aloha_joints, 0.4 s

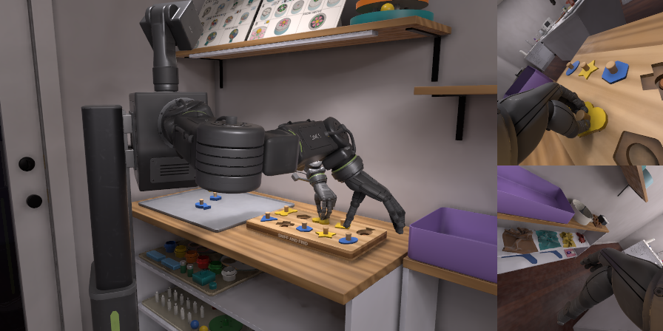R joints 113 97 -116 135 50 -77 74, 402 -400 218, 0 1 -100, 85 -52 0, 81, tips 13 -10 103, 18 89 104, 3 90 105, -11 90 102, -24 88 86. L joints 64 25 -71 48 104 -68 -78, 602 138 55, 0 0 -100, -3 100 0, 9, tips 13 -28 104, 20 -49 105, 6 -50 105, -8 -35 47, -18 -35 43. Torso joints 817. Base. Camera -88 -1034 480, 33 93 -18, 94 -33 -1
[1.112, 0.433, -1.236, 0.837, 1.819, -1.183, -1.360, 0.11, 0.013, -0.028, 0.104, 0.020, -0.049, 0.105, 0.006, -0.050, 0.105, -0.008, -0.035, 0.047, -0.018, -0.035, 0.043, 1.971, 1.700, -2.028, 2.356, 0.879, -1.351, 1.291, 1.00, 0.013, -0.010, 0.103, 0.018, 0.089, 0.104, 0.003, 0.090, 0.105, -0.011, 0.090, 0.102, -0.024, 0.088, 0.086, 0.817, 0.000, 0.000, 0.000]

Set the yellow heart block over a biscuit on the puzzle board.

[1.106, 0.424, -1.234, 0.817, 1.818, -1.181, -1.375, 0.00, 0.014, -0.036, 0.101, 0.019, -0.044, 0.103, 0.005, -0.045, 0.102, -0.008, -0.035, 0.047, -0.018, -0.035, 0.043, 1.971, 1.699, -2.028, 2.355, 0.879, -1.350, 1.292, 1.00, 0.013, -0.010, 0.103, 0.018, 0.089, 0.104, 0.003, 0.090, 0.105, -0.011, 0.090, 0.102, -0.024, 0.088, 0.086, 0.817, 0.000, 0.000, 0.000]
